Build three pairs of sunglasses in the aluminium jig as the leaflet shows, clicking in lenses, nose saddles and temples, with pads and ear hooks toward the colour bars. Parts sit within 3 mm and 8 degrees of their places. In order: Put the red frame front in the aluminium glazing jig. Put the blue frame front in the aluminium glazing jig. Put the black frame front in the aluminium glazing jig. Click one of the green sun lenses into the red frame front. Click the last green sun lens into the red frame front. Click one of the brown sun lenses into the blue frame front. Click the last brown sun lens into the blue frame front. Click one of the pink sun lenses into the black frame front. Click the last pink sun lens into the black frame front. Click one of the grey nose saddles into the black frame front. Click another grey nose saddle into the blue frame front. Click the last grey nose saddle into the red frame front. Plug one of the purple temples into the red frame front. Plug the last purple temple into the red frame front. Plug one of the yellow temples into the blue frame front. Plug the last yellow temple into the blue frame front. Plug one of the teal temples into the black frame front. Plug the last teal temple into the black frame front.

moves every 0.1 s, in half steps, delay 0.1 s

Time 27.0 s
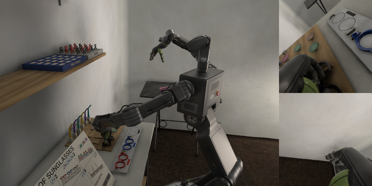C520 R538585668501600499423501563096t515488623i521606624m504606625r487607622l472604602e621570679 L455695547499600501482501402011t518473606i518437608m506456573r490460565l479461558e496614476

Lm500500497r500500497
Lm500500497r500500497l500500498
Li501505498m500500497l500500498
L503488501m500500497r500500497l500500498
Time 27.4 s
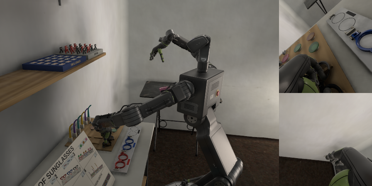C520 R538585668501600499423501563096t515488623i521606624m504606625r487607622l472604602e621570679 L455695547499600501482501402010t518472607i518436608m506456569r490460561l479460555e496614476

L505470502
L514460510m500500497r499499498l500499498
L530460523
L549468542
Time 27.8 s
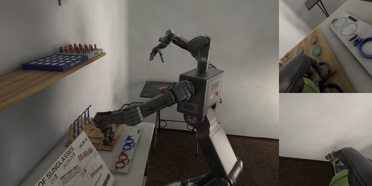C520 R538585668501600499423501563096t515488623i521606624m504606625r487607622l472604602e621570679 L456689548499600501483501402010t518471607i518436608m506456566r490459558l479460553e497612475

R504498501 L570478558m500499499r500499499l500499499
L580486569
L583492570
L583498570501500497500e484508525
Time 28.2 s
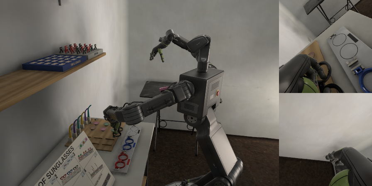C520 R538585668501600499423501563096t515488623i521606624m504606625r487607622l472604602e622570679 L471685562499600501482501402011t518471607i518436608m506455564r490458557l478459552e497611475

L583504570
L574510564
L567516555
L551514541
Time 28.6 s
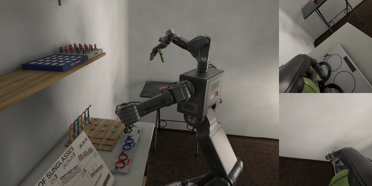C520 R538585668501600499423501563096t515488623i521606624m504606625r487607622l472604602e621570679 L488687576500600501482501402011t518471607i518436608m506455564r490458557l478458552e493614481

L535510526
L520506514
hold
hold
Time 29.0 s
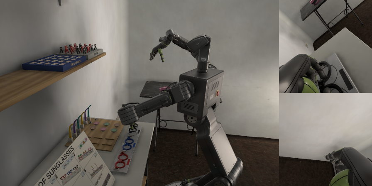C520 R538585668501600499423501563096t515488623i521606624m504606625r487607622l472604602e621570679 L495690582500600501482501402011t518471607i518436608m506455564r490458557l478458552e491617486

L502498499501500502500
L502498499
hold
L501502497500504500500
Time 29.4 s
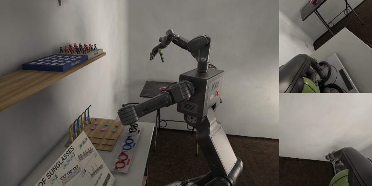C520 R538585668501600499423501563096t515488623i521606624m504606625r487607622l472604602e621570679 L495690582500600502482501402011t518471607i518436608m506455564r490458557l478458552e491617486

L501510497502508499500
L501520497504508499500
L501528497502506499500
L502524499500504500500
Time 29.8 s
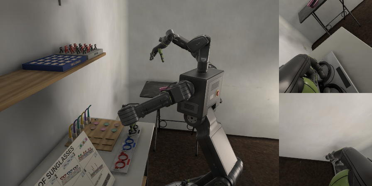C520 R538585668501600499423501563096t515488623i521606624m504606625r487607622l472604602e621570679 L495693581501600503477503403011t518471607i518436608m506455564r490458557l478458552e491618486

hold
L502500499t499499499i500503499
Lt499500500i500501500
Lt500502500i500498500
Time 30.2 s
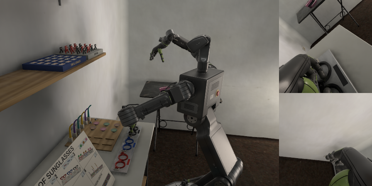C520 R538585668501600499423501563096t515488623i521606624m504606625r487607622l472604602e621570679 L495696581501600503476503403011t518471607i518436608m506455564r490458557l478458552e491620487

Lt500505500i500495500
Lt499507501i499493500m500501502r500500502l500500501
Lt499505500m500501505r500502503l500502504
Li499497500m500500506r500501506l500501503
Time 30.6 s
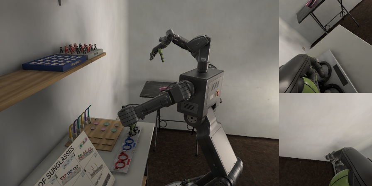C520 R538585668501600499423501563096t515488623i521606624m504606625r487607622l472604602e621570679 L495696581501600503476503403018t517477607i517431608m506456565r490458558l478459553e491620487

Li500500499m500500506l501502505
Lt500500499m500500505r500500504l501501504
Lt500499500l501501503
Lr500500502l500500502
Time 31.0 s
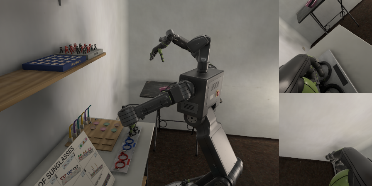C520 R538585668501600499423501563096t515488623i521606624m504606625r487607622l472604602e621570679 L495696581501600503476503403020t517478606i517430607m506456573r490460564l479461558e491620487

Lt500498500m500500501
Lr500500501
L503490501
L503472501
L497462499500498500500t498511503i498489503
L496464499500492500500
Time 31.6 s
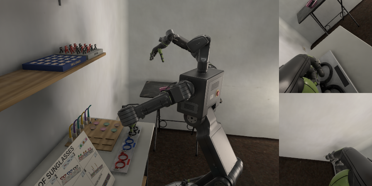C520 R538585668501600499423501563096t515488623i521606624m504606625r487607622l472604602e621570679 L495693581501600503476503403018t517476606i517430607m506456574r490460566l478461560e491619487

L489470498500480500500
L482474498500468500500
L478478499500458500500
L476484498500452500500
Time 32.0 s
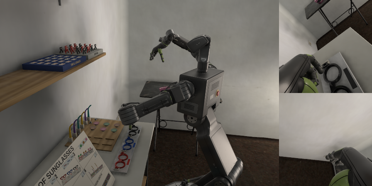C520 R538585668501600499423501563096t515488623i521606624m504606625r487607622l472604602e621570679 L492687581500600503491503400034t515487609i515419610m506456574r490460566l478461560e492616484

L476490498499450498500
L474492499499450498500
L474494499500450500500e498502505
L474494499500452500500e497506510
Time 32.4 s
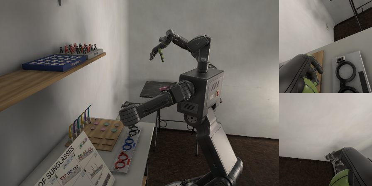C520 R538585668501600499423501563096t515488623i521606624m504606625r487607622l472604602e621570679 L486684581501600502528502404034t515487609i515419610m506456574r490460566l478461560e493617482

L476496498500452500500
L476498498498450501500
L474498499498450501500
L472498499500450500500
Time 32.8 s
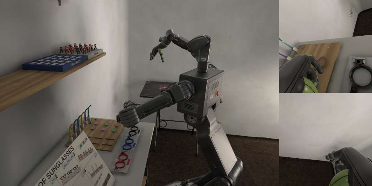C520 R538585668501600499423501563096t515488623i521606624m504606625r487607622l472604602e622570679 L479684580500600502561502421034t515487609i515419610m506456574r490460566l478461560e492619484

L470500498500450500500
L470500498498452501500
L467502497498452501500
L465502498500454500500e490514536
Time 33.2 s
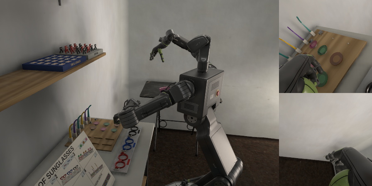C520 R538585668501600499423501563096t515488623i521606624m504606625r487607622l472604602e622570679 L472684580500600501586501449034t515487609i515419610m506456574r490460566l478461560e491624490

L467502497500460500500
L470500498498468501500
L472498499498480501500
L474500499500492500500
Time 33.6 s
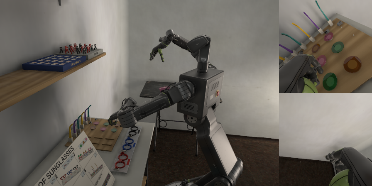C520 R538585668501600499423501563096t515488623i521606624m504606625r487607622l472604602e621570679 L465685580500600501598500478034t515487609i515419610m506456574r490460566l478461560e489626496

L482500498
hold
hold
hold
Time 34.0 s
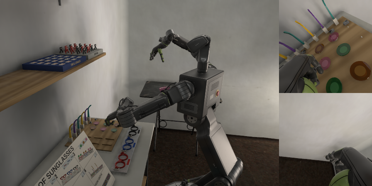C520 R538585668501600499423501563096t515488623i521606624m504606625r487607622l472604602e621570679 L460686579500600501598500482034t515487609i515419610m506456574r490460566l478461560e489626497

L503516501498498501500
L505534502
L505538502
L504532501
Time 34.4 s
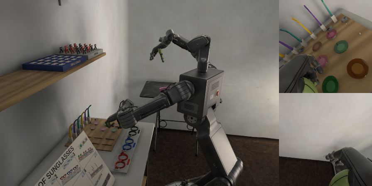C520 R538585668501600499423501563096t515488623i521606624m504606625r487607622l472604602e622570679 L461691580500600500598500482034t515487609i515419610m506456574r490460566l478461560e489628499

L504518499
hold
hold
Lt501495497i501505497
Lt501494497
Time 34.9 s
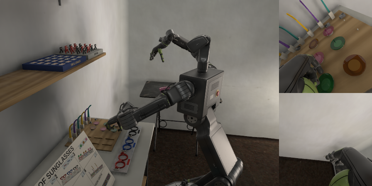C520 R538585668501600499423501563096t515488623i521606624m504606625r487607622l472604602e621570679 L461694580500600500598500482034t515487609i515419610m506456574r490460566l478461560e490630499

Li501505498
Lt501495499i501505499
Lt501496500i501505500
Lt500501500i500501500
